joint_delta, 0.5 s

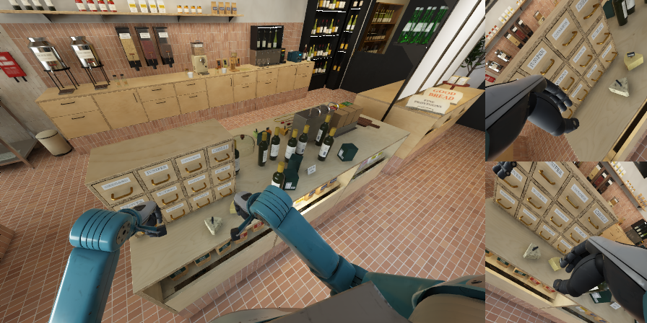R joints 11 13 -33 131 0 -99 28, 366 -103 292, 0 0 -100, 99 15 0, 26, tips 15 26 124, 21 68 125, 4 68 125. L joints 11 12 -20 127 1 -98 23, 405 166 295, 0 0 -100, -100 0 0, 27, tips 15 -26 124, 21 -68 125, 4 -68 125. Torso joints 612. Base. Camera 94 -24 778, 73 -21 -65, -27 -96 0

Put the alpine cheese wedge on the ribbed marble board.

R501498497500497498501501t500500500i500500500m500500500 L498502503501502501499501t500500500i500500500m500499500 B515399507
